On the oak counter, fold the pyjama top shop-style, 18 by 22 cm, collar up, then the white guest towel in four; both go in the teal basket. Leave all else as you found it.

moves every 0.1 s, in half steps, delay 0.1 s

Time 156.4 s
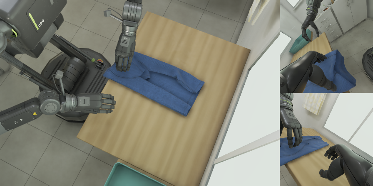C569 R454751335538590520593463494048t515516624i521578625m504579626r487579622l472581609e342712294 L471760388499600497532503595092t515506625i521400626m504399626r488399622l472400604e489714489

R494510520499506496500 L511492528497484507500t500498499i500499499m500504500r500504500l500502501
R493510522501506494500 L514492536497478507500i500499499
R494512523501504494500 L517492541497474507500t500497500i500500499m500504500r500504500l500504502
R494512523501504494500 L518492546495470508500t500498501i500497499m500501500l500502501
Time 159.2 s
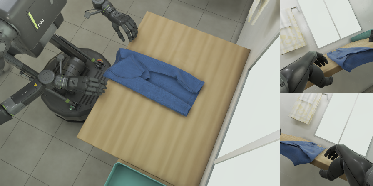C569 R445770360576565503563428471048t515516624i521578625m504579626r487579622l472581609e335749313 L473770418539569439437569537048t515485624i521422625m504422626r488421622l472419609e448738534

R498506504497504495500 L492510495493490490500
R499504503
L499502498499498498500
R502500499
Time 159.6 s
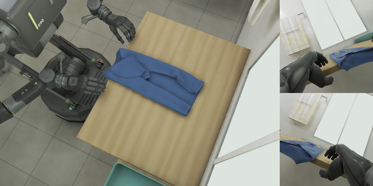C569 R444771360578563500560425471048t515516624i521578625m504579626r487579622l472581609e334752315 L472772418547563439440574530048t515485624i521422625m504422626r488421622l472419609e444745531

hold
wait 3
R502500496 L503500498
R504502495 L505500497e507498496
hold
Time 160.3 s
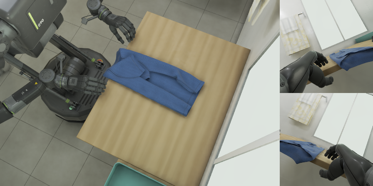C569 R445771360578563500560426471048t515516624i521578625m504579626r487579622l472581609e334751315 L472772417548563439440574529048t515485624i521422625m504422626r488421622l472419609e444745531

L502500499
hold
hold
R504500502498500494500t500497500i500503500m500503500r500503500l500503500 L499502496496500493500t500503500i500497500m500497499r500497500l500497500
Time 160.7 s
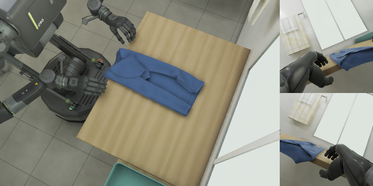C569 R445772360578563500560426471048t515516624i521578625m504579626r487579622l472581609e334751315 L472772417548563439440574529048t515485624i521422625m504422626r488421622l472419609e445745531

R506502506496500486500t500498500i500502500m500502500r500502500l500502500 L499504491494500487500
R508506512494500483500t500496500i500504500m500503500r500504500l501504500 L497506488492500484500t500504500i500496500m500496500r500496500l500497500
R508506516492500484500e508522516 L496504486491500482500l500497500
R512504518493500485500 L494504483492500484500l500498500
